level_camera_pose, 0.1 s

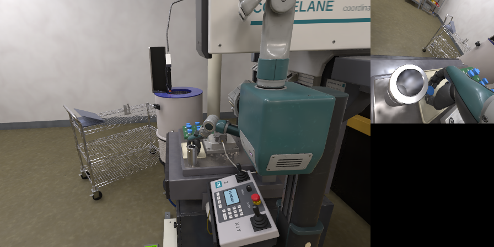R 35 588 1074, 1 100 0, -76 1 66, 22, tips 15 28 124, 23 65 125, 7 64 125, -10 40 66, -21 39 59. Base. Camera 610, -1 36 93, 100 3 0
R509647518501600500424501566022t500500500i500500500m500500500r500500500l500500500 B500500500

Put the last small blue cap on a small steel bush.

R509647518501600500424501566004t500509498i500495498m499495498r500500497l500500497
